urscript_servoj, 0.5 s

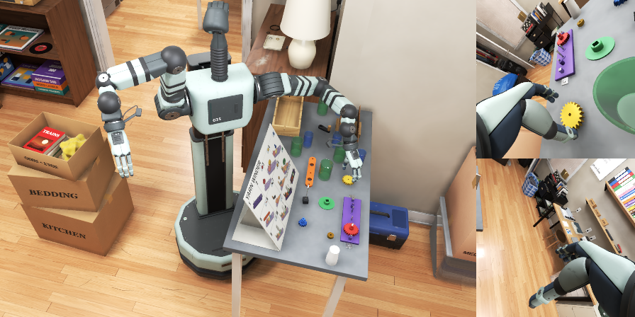R joints 157 -8 -81 109 -76 -26 -11, 382 -410 406, 0 0 -100, 100 0 0, 81, tips 13 -10 103, 18 89 104, 3 90 105, -11 90 102. L joints 139 118 43 109 57 20 -96, 372 490 48, -1 0 -100, -100 -10 1, 65, tips 13 -1 105, 20 -78 106, 5 -78 105, -9 -33 55. Torso joints 757. Base. Camera 1390 -384 1382, -67 23 -71, 32 95 1
servoj([2.7363, -0.1480, -1.4078, 1.8980, -1.3207, -0.4586, -0.1940]) # right
rq_move(0) # right
set_thumb([0.013, -0.010, 0.103]) # right
set_index([0.018, 0.089, 0.104]) # right
set_middle([0.003, 0.090, 0.105]) # right
set_ring([-0.011, 0.090, 0.102]) # right
servoj([2.4315, 2.0522, 0.7560, 1.9075, 1.0025, 0.3488, -1.6840]) # left
rq_move(50) # left
set_thumb([0.013, -0.001, 0.105]) # left
set_index([0.020, -0.078, 0.106]) # left
set_middle([0.005, -0.078, 0.105]) # left
set_ring([-0.009, -0.033, 0.055]) # left
set_torso([0.757])
set_base([0.000, 0.000, 0.0000])

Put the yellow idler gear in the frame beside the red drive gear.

servoj([2.4574, 2.0890, 0.6520, 1.8575, 0.9040, 0.3646, -1.7692]) # left
rq_move(48) # left
set_index([0.020, -0.079, 0.106]) # left
set_base([0.000, 0.000, -0.0003])
